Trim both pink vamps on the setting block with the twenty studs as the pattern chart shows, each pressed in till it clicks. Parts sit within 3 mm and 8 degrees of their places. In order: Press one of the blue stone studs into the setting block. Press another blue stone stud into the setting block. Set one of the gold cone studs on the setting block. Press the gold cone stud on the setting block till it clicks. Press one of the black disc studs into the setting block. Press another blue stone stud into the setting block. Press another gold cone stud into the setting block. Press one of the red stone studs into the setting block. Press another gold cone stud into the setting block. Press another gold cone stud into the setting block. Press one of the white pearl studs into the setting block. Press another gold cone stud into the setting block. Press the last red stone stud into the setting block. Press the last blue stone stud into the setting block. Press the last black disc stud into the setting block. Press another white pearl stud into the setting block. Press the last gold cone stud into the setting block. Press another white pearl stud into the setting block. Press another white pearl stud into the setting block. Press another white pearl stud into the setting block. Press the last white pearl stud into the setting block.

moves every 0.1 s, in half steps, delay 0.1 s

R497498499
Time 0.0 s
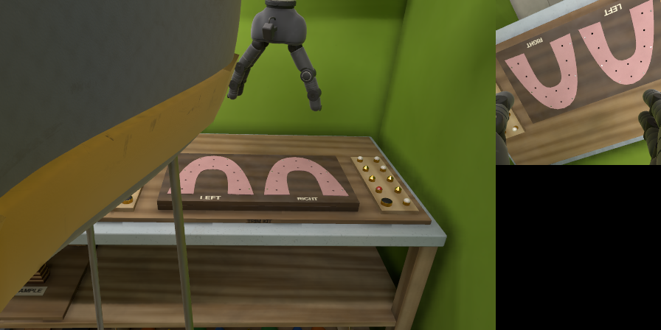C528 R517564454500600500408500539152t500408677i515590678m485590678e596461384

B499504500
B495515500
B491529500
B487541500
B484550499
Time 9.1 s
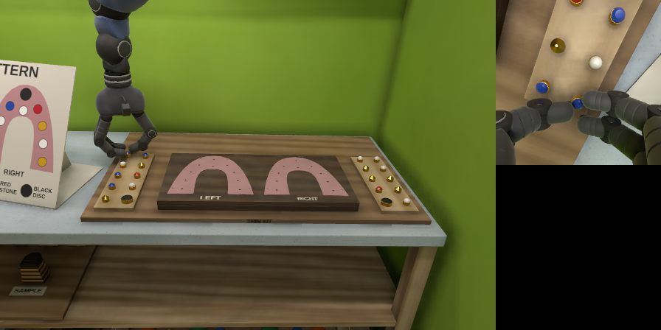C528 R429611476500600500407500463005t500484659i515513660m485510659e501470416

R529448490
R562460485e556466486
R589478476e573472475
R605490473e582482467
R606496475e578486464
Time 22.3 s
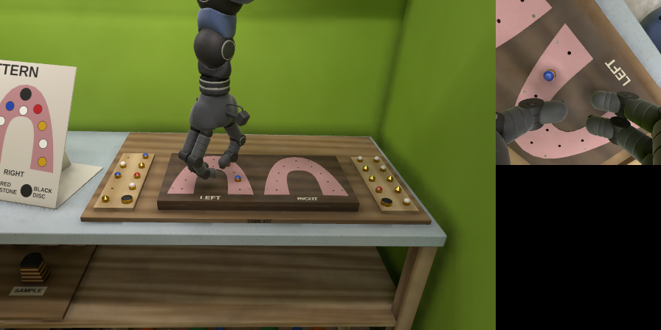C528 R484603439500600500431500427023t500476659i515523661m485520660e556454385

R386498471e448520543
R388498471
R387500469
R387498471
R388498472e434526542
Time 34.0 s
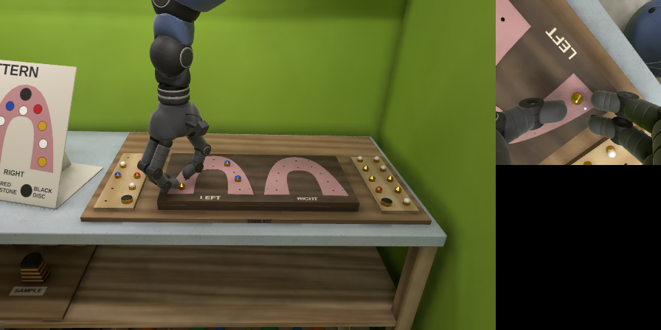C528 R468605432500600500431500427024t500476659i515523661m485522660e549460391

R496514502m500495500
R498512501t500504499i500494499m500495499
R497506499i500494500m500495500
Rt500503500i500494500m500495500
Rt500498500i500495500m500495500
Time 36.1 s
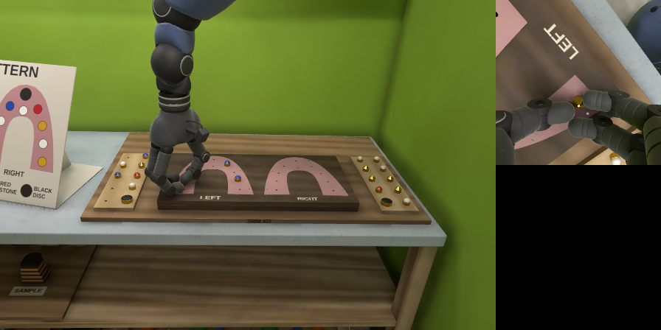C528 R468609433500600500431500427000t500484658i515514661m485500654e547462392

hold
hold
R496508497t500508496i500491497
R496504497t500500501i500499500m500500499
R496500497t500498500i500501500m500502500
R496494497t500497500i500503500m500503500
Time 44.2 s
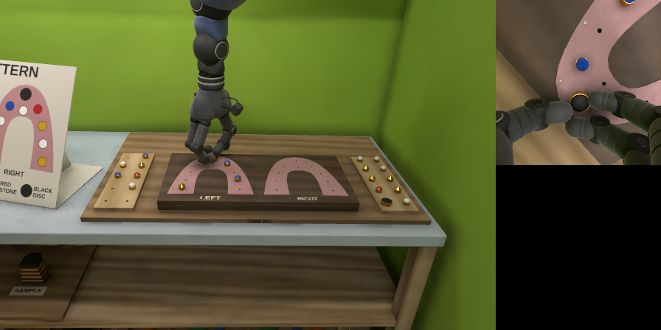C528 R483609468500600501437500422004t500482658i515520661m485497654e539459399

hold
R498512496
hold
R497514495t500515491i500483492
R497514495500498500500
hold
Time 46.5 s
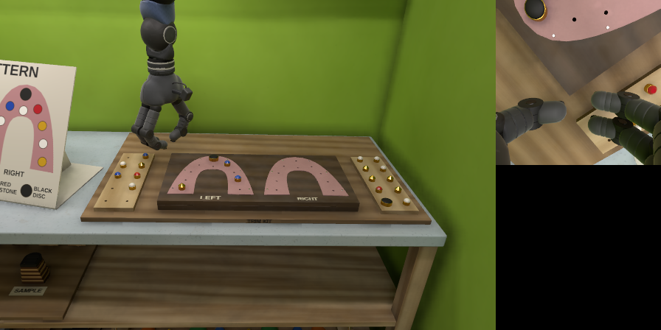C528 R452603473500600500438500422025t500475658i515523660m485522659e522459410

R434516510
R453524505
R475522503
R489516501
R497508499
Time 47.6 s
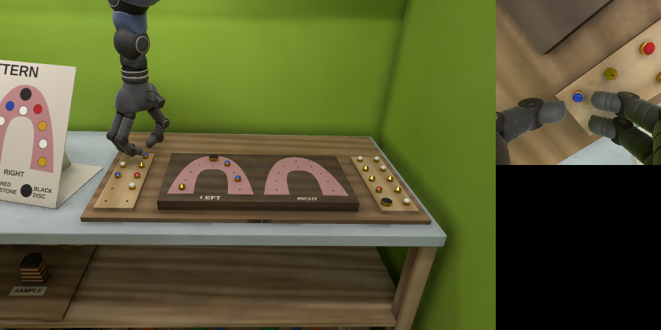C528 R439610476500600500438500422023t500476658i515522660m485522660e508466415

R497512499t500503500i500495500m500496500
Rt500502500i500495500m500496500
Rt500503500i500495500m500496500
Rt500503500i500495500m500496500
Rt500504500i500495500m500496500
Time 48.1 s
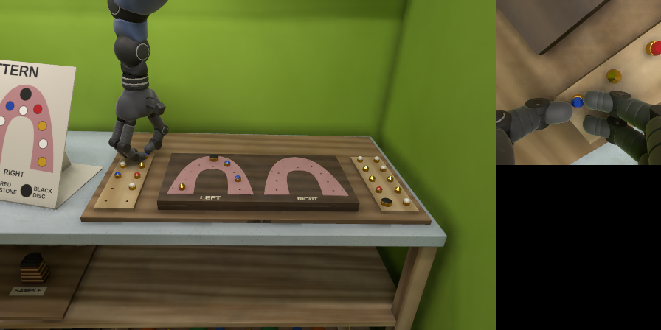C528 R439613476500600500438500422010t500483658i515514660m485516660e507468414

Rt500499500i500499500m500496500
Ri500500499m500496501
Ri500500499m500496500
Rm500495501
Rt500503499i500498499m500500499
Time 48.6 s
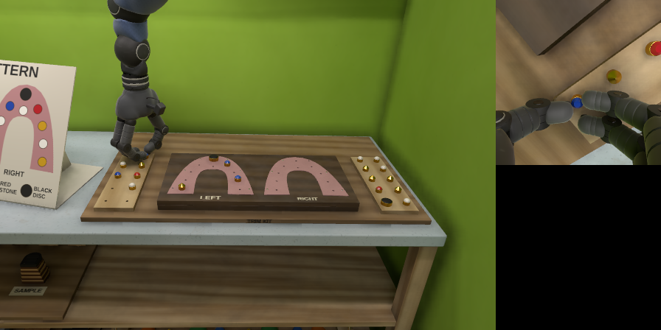C528 R439613476500600500438500422006t500483659i515513660m485511660e507468414

Rt500504500i500497500m500498500
Rt500506500i500495500
Rt500502499i500499499m500498500
Ri500498498
hold
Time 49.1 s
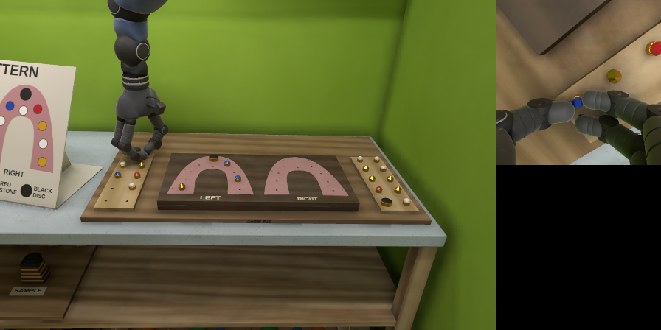C528 R439613476500600500438500422004t500484660i515513661m485507660e507468414

hold
hold
R499482498
R501464497
R512448496
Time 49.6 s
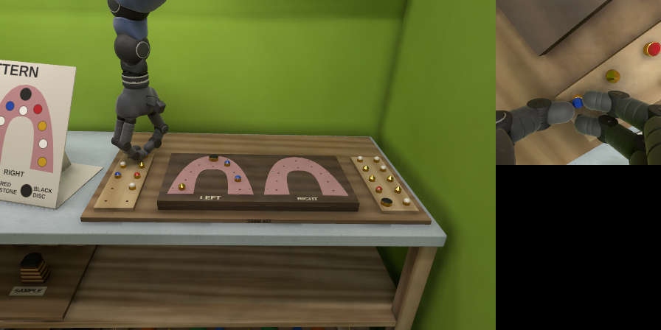C528 R439612476500600500438500422004t500484659i515513660m485507660e508467414

R529446495e528460498
R561460488
R589478485
R605492482
R605496482
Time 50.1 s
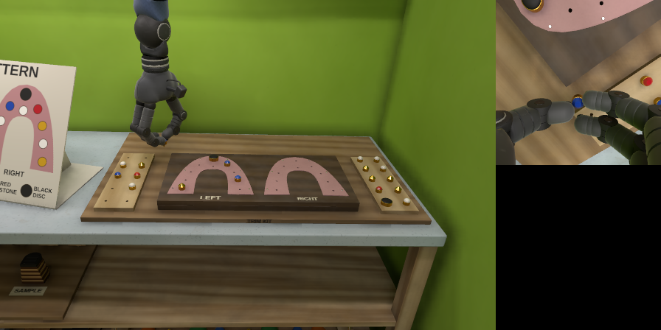C528 R454601473500600501438501422004t500484659i515513660m485507660e520458411

R605498482e563488465
R602498481e560486464
R602496481e559488462
R602498481
R605496482
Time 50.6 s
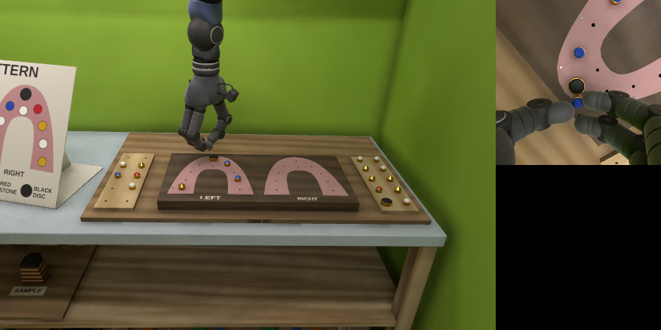C528 R483601469500600500438500422004t500484659i515513660m485507660e539454400

R604498480
R605496482e548490461
R600498482e542492464
R592498484e537494466
R583502484499500498500
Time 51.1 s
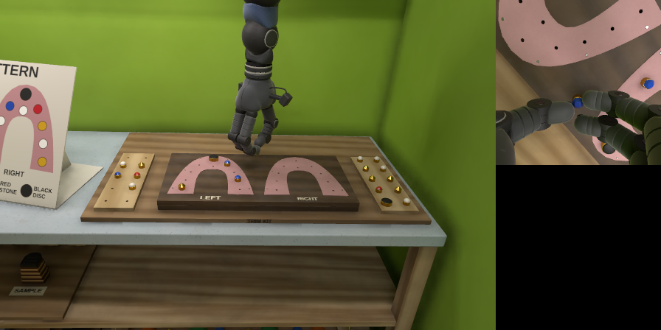C528 R511602464500600500438500422004t500484659i515513660m485507660e554451388

R565508488
R545516491
R524516495
R507514496
hold
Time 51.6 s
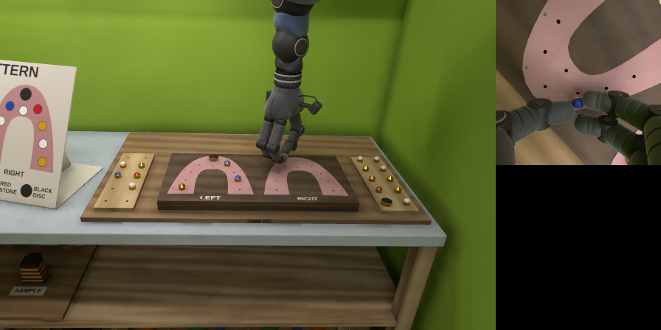C528 R525605462500600500438500422004t500484659i515513660m485507660e559452382

R497500499
hold
hold
R499498498
R501502497
R499504498
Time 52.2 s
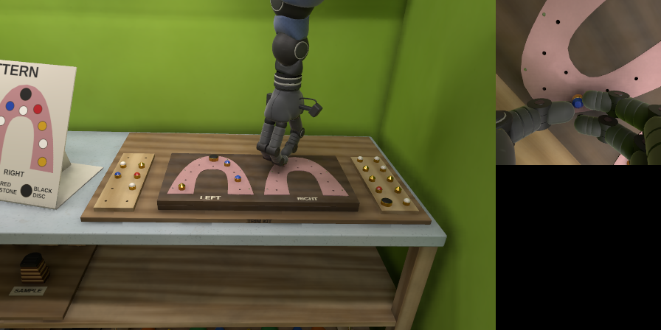C528 R525606462500600500438500422004t500484659i515513660m485507660e559452382

R497506499
hold
hold
hold
hold
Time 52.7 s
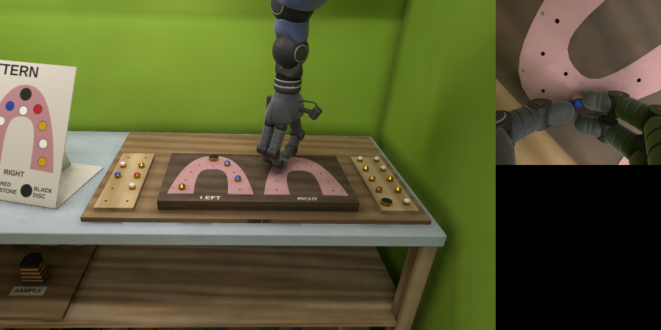C528 R525608462500600500438500422004t500484659i515513660m485507660e559454382

R497502499t500503498i500496498m500498499
R497504499t500508496i500492497m500494497
R496506497t500513493i500488494m500491495
R497506499t500515491i500486493m500490494
R496510497t500515491i500485492
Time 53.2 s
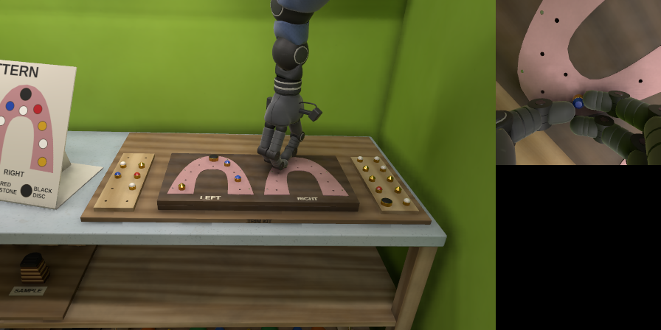C528 R525609462500600500438500422000t500485659i515514660m485500657e559454383

R496512497i500484492
R496512497m500496498
R496512497t500514492
hold
hold
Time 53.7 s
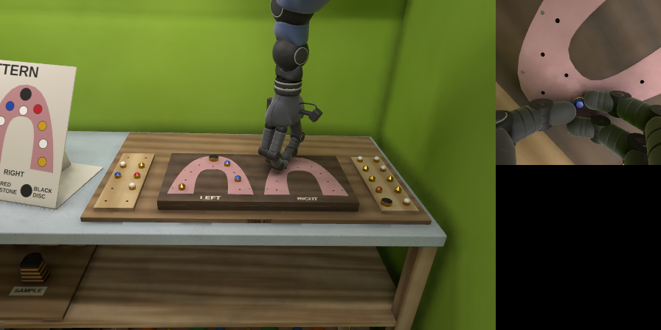C528 R525609462500600500438500422000t500486658i515515660m485498656e558455383

R496508495t500508496i500492497m500498499
R496504495t500500499i500499500m500500499
R496500495t500498500i500501500m500502500
R496494495t500497500i500503500m500503500
R496478497t500496500i500505500m500505501
R501466497t500490501i500510500m500520503
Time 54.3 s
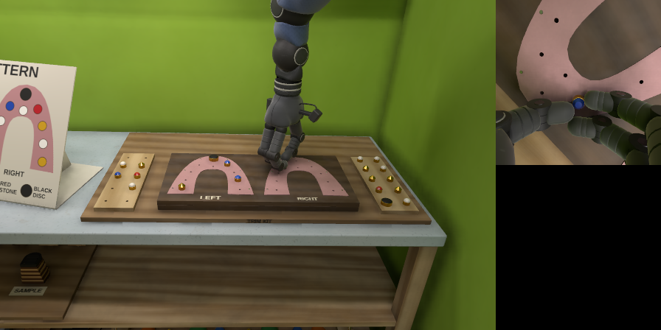C528 R525609462500600500438500422001t500484658i515516660m485499656e559455383

R522466496t500493500i500507500m500520503
R549476491i500503500m500517503e515484486
R574488488t500499500m500509502e522490476
R593494485e525494470
R601496484
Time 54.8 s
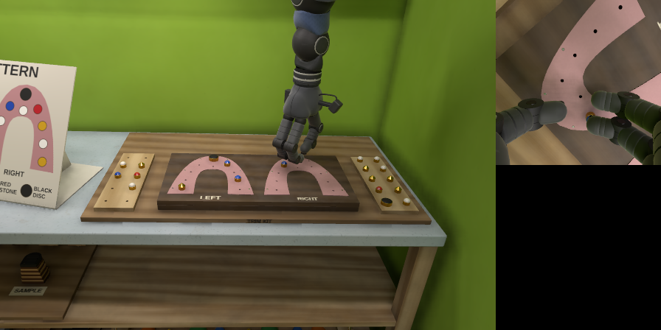C528 R538603460500600500438500422024t500476658i515523660m485521660e563449378

R599496485
R599498483e526526463
R597496484e524528463
R591500482
R578506486
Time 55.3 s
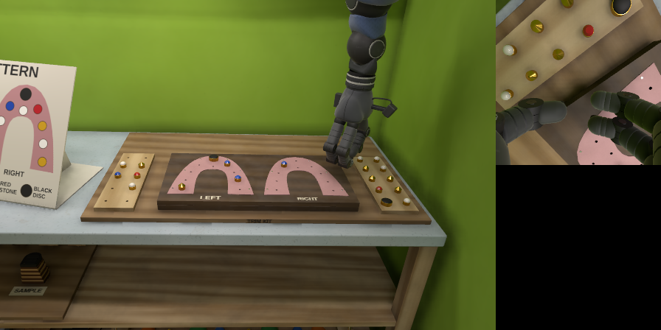C528 R562603456500600500438500422024t500476658i515523660m485522660e571451368

R557516490
R537522493
R518520496
R505514497
hold
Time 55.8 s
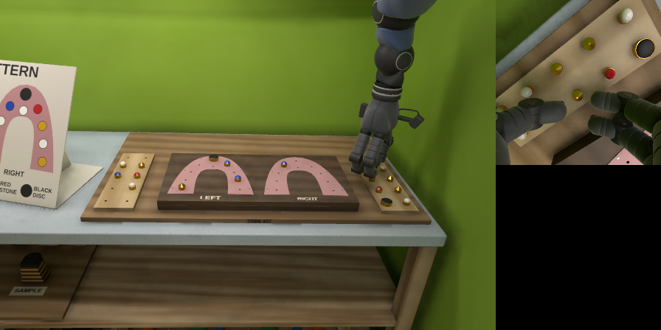C528 R577608454500600500438500422024t500476658i515523660m485522660e572455366

hold
hold
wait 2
R496496500
hold
hold
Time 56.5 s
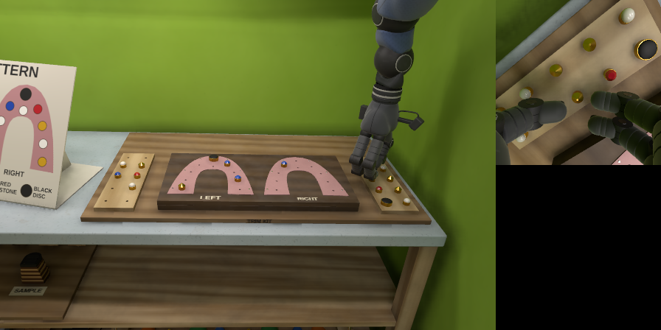C528 R577609454500600500438500422024t500476658i515523660m485522660e572456366

hold
R497508499t500507500i500495500m500495500
R496520500
R496520500i500495500
R498510501t500503500i500495500m500495500
Rt500502500i500495500m500495500
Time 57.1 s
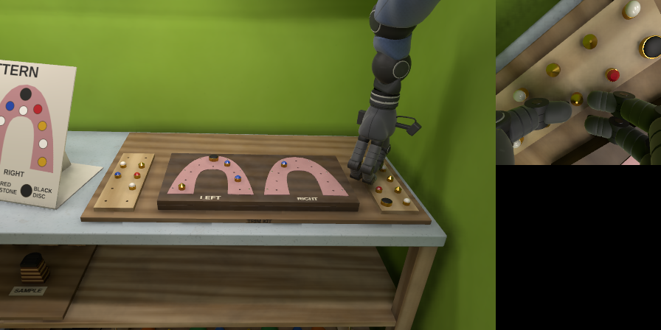C528 R577613454500600500438500422014t500482658i515518660m485518660e571458367

Rt500502500i500495500m500495500
Rt500503500i500495500m500495500
Rt500504500i500495500m500495500
Rt500499499i500500499m500495500
Rt500501499i500498499m500501500
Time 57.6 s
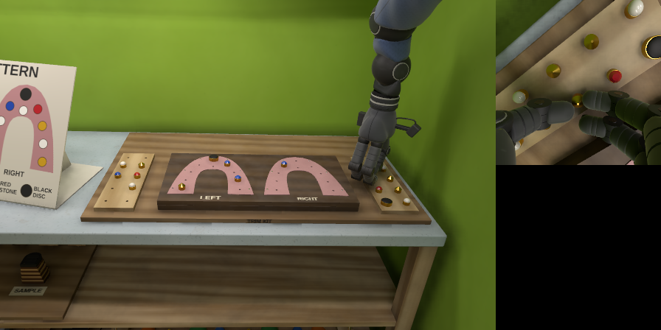C528 R577613455500600500438500422006t500484659i515513661m485511660e571459367

Rt500502498i500497498m500500499
hold
hold
R496480497
R495462498
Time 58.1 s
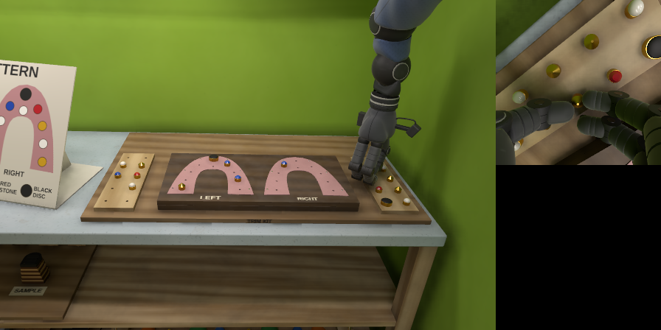C528 R577613455500600500438500422005t500484659i515513660m485510659e571459367

R484446495
R468446489e509464491
R440460478
R414476471
R401490466
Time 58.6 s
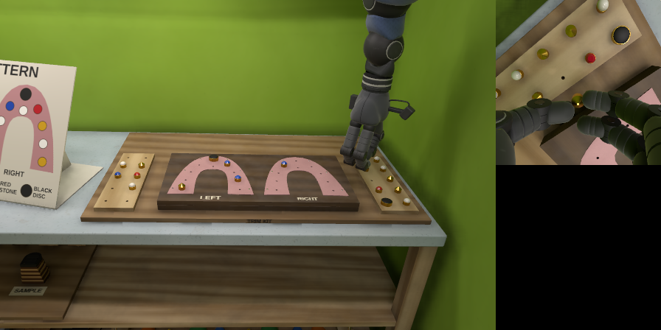C528 R567602451500600501438501422005t500484659i515513661m485510659e575450363

R399494467
R399498467
R399498467
R398496465e495506507
R400498464e491504513
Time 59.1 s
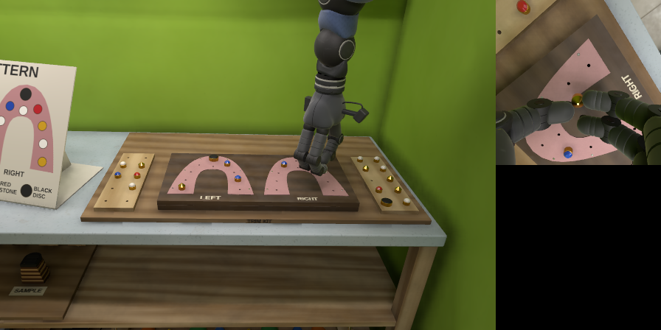C528 R541601442501600501438501422005t500484659i515513661m485510659e576450361

R408500467
R419504471
R436510478
R453518485
R473518491
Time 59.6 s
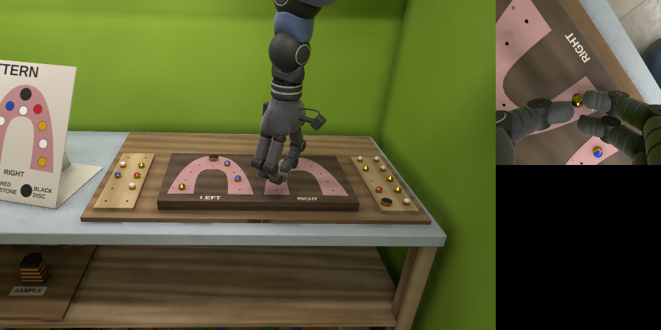C528 R520603435501600500438501422005t500484659i515513661m485510659e573452365

R488512495
R496504497
hold
R497498499
hold
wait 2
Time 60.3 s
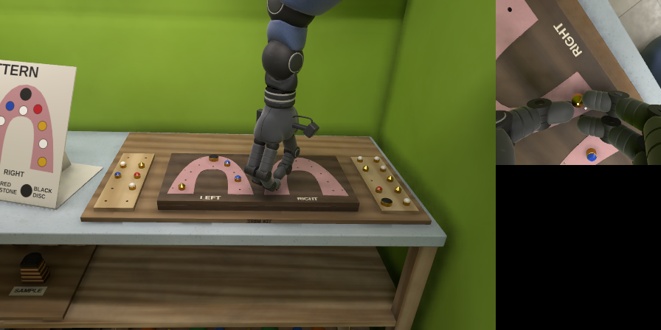C528 R518606434500600500438500422005t500484659i515513661m485510659e572455366

R497498499
R496500497
R496504497
R497506499
R497504499
hold
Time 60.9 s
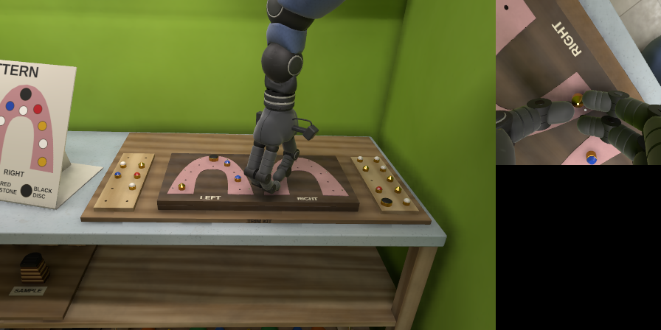C528 R518608434500600500438500422005t500484659i515513661m485510659e572456366

hold
hold
R497500499t500506497i500494497m500497499
R497504499t500510495i500490495m500494497
R497506499t500515491i500486492m500490494
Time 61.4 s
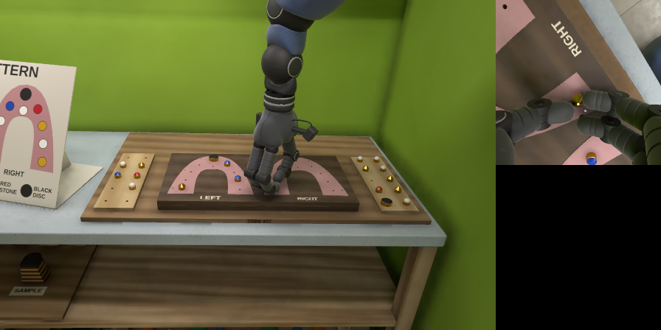C528 R518608434500600500438500422005t500484659i515514661m485509659e572456366

R497508499m500492495
R498508496t500515491i500485492m500494497
R496510497i500484492
R496512497m500499500
Rm500499500
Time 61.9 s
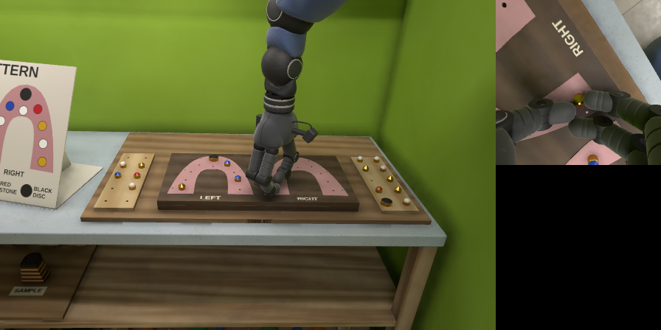C528 R518609434500600500438500422000t500485658i515515660m485500654e571457366

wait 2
R496506495t500508496i500491497
R496502495t500500501i500499500m500500499
R496500495t500498500i500501500m500502500
R496494495t500497500i500503500m500503500e502492499
R496480497t500496499i500505500m500505500
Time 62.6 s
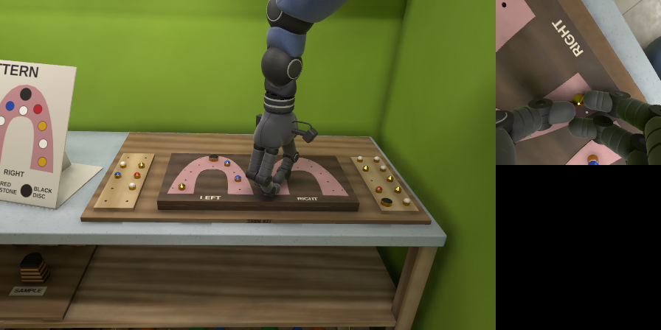C528 R518609434500600500438500422000t500485659i515514660m485500654e571457366

R502466499t500492499i500508500m500514502
R521468501t500493500m500517504
R546476504i500504500m500515505
R571486508m500510504
R586492511
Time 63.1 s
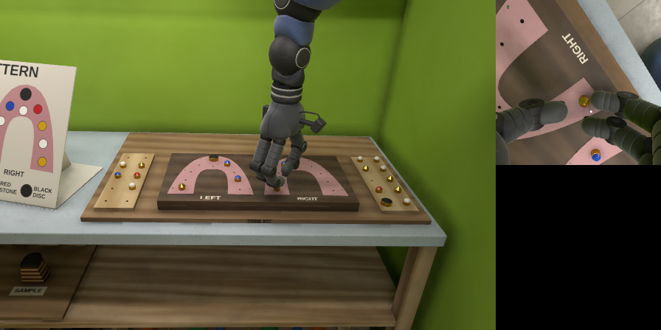C528 R523603435500600500438500422021t500476658i515523660m485517658e574452364

R592496510m500503501e516492474
R595496511e514492478
R595496511e511494481
R592496510
R592496510
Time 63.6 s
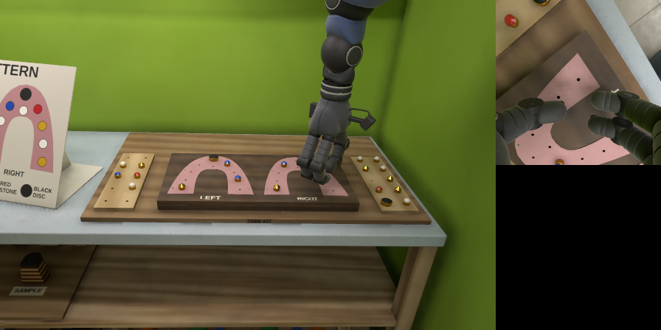C528 R546603438500600500438500422024t500475658i515523660m485522660e578449357

R592498510
R585502510
R573506509
R554516505
R535522503
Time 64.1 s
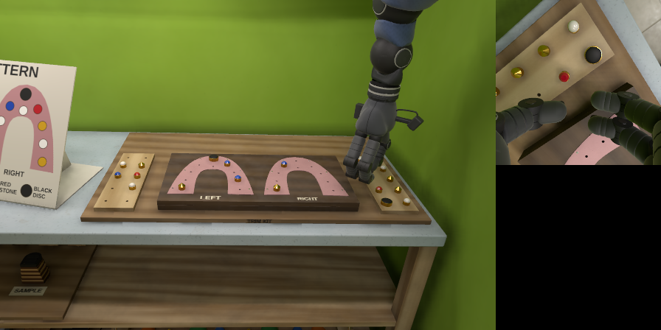C528 R572604441499600500438499422024t500475658i515523660m485522660e580450354

R515520499e491518513
R503512501
R498504501
hold
hold
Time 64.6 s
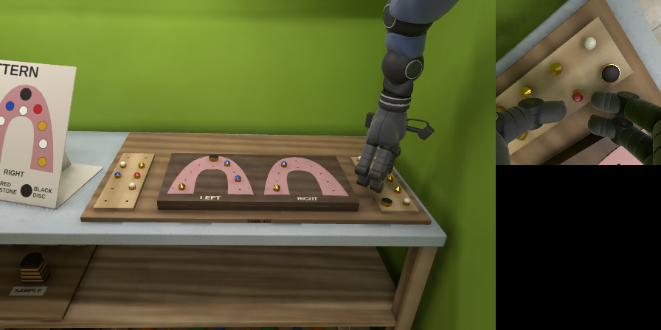C528 R577609442500600500438500422024t500475658i515523660m485522660e579453356

hold
R497508499t500506500i500495500m500495500
R497518499
R496518497i500495500
R497512499t500503500i500495500m500495500
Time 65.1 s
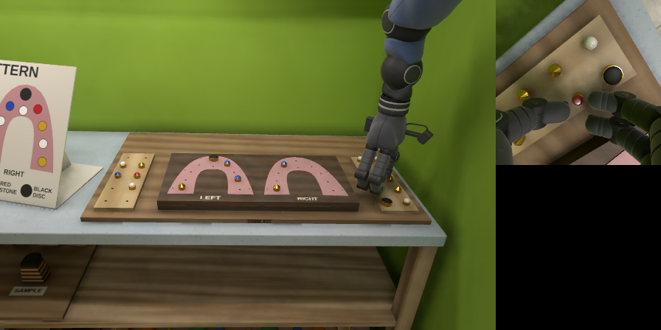C528 R577612442500600500438500422016t500480658i515519660m485518660e578455356

Rt500503500i500495500m500495500
R497498499i500495500m500495500
Rt500503500i500495500m500495500
Rt500504500i500495500m500495500
Rt500499500i500499500m500495500
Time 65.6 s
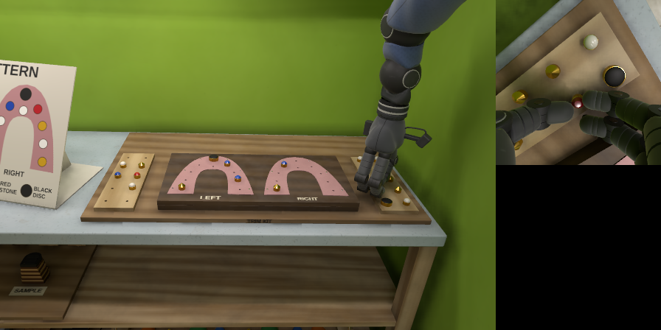C528 R577613442500600500438500422007t500483659i515513661m485513660e578456357

Rt500500499i500498499m500500499
Rt500502498i500497498m500500499
hold
hold
R497478499
R496460500
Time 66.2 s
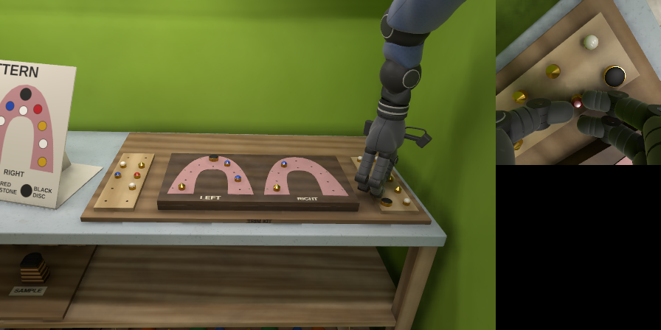C528 R577613442500600500438500422005t500483659i515513661m485510659e578456357

R485448505
R467448514
R441458534e482484531
R416476548e468500553
R404490554e459508562
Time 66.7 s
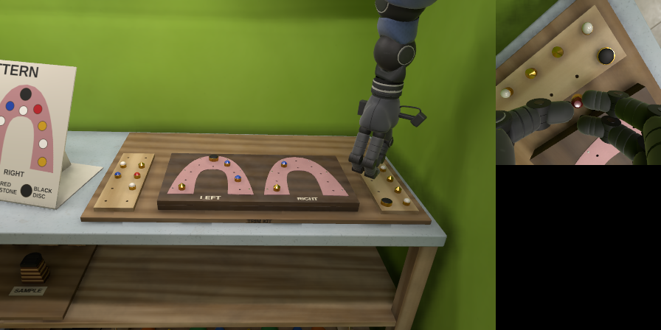C528 R573603444500600501438501422005t500483659i515513661m485510659e578449357

R406496553e458512559
R412498548e458516556
R422502541e460520551
R439510530e465522542
R457516521
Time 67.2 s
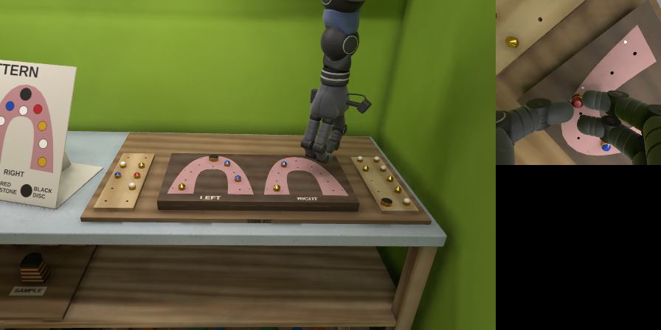C528 R548602459500600500438500422005t500483659i515513661m485510659e568451372

R475518512
R489512505
R497506499
hold
hold
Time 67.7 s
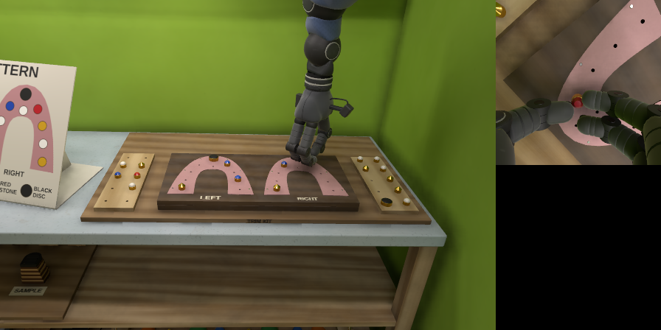C528 R542606462500600500438500422005t500483659i515513661m485510659e564455376

hold
R496498497
R496500497
R496504497
R497506499
R497504499
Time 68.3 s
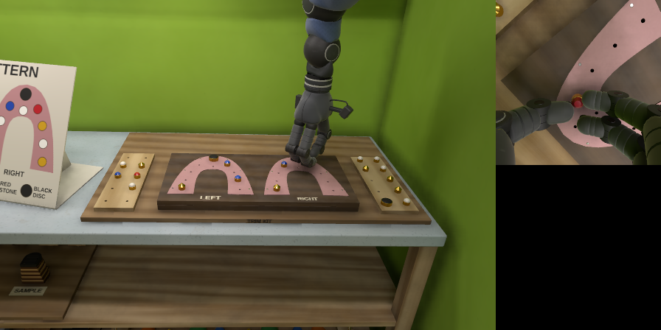C528 R541607462500600500438500422005t500483659i515513661m485510659e564455376

hold
hold
hold
R497500499t500506497i500494497m500497499
R497504499t500511495i500490495m500493497
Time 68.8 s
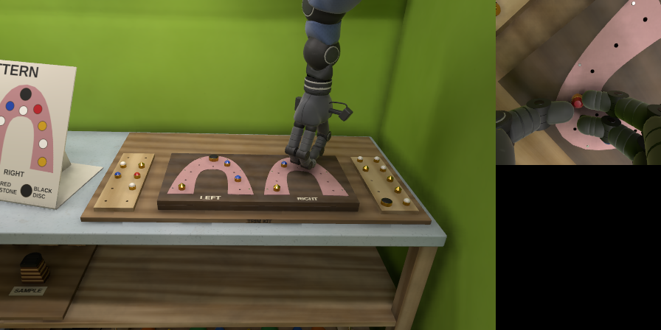C528 R541608462500600500438500422005t500483659i515513661m485510659e564456377

R497506499t500515491i500486492m500490494
R496506497m500492495
R496508497t500515491i500484491m500494497
R496510497
R496512495
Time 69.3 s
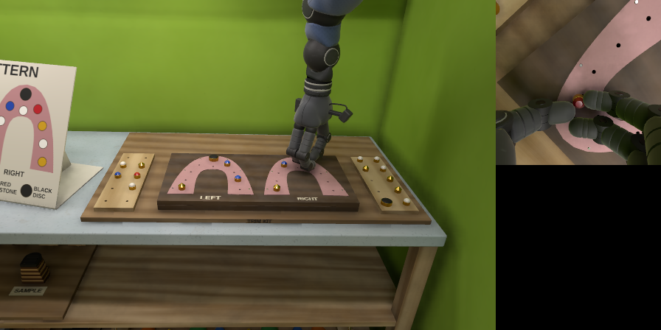C528 R542609462500600500438500422000t500485658i515514661m485500654e563457377

R496512495m500499500
hold
hold
R496506495t500507496i500491496
R496502495t500500501i500499500m500500499
R496498495t500498500i500501500m500502500
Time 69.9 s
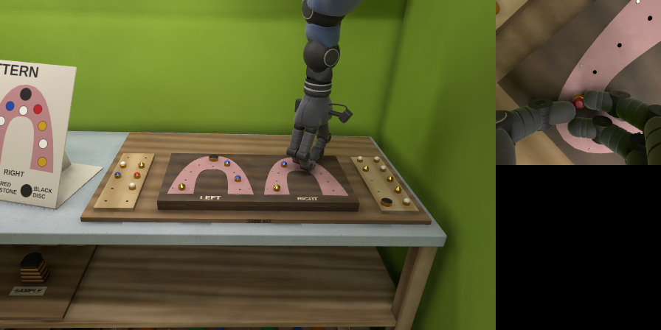C528 R542609462501600500438500422000t500485658i515515661m485500654e563457377

R496492495t500497500i500503500m500503500
R496478495t500496499i500505500m500504500
R499464498t500492499i500508500m500514502
R519466502t500493500m500518504
R542476504m500516505
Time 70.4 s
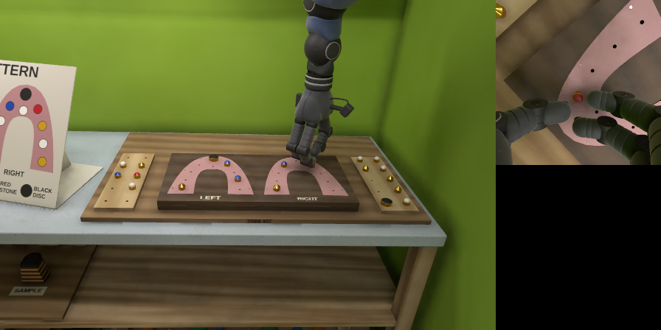C528 R542605462500600500438500422013t500479658i515520661m485508655e565455376

R564486508t500499501m500510504
R579492510m500505502e498498501
R585496510m500503501
R585496510
R578502509
